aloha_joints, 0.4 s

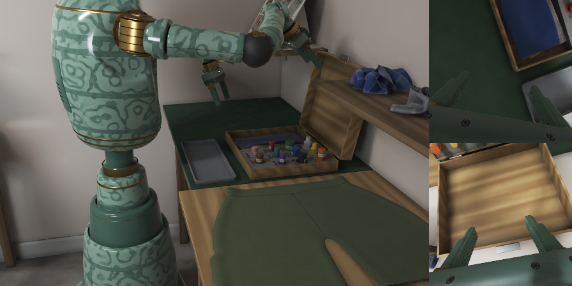R joints 86 32 -72 90 76 -101 -86, 645 -191 335, 65 -10 -75, 17 99 1, 78. L joints 66 37 -79 117 82 -92 63, 430 83 154, 25 -24 -94, -67 -74 1, 95. Torso joints 386. Base. Camera -202 -1396 630, 35 86 -38, 93 -38 -1
[1.153, 0.646, -1.385, 2.040, 1.437, -1.599, 1.099, 0.87, 1.493, 0.564, -1.252, 1.572, 1.335, -1.767, -1.494, 0.71, 0.386, 0.000, 0.000, 0.000]

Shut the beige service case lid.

[1.125, 0.823, -1.321, 2.110, 1.482, -1.472, 0.779, 0.95, 1.552, 0.468, -1.219, 1.302, 1.275, -1.652, -1.704, 0.75, 0.386, 0.000, 0.000, 0.000]
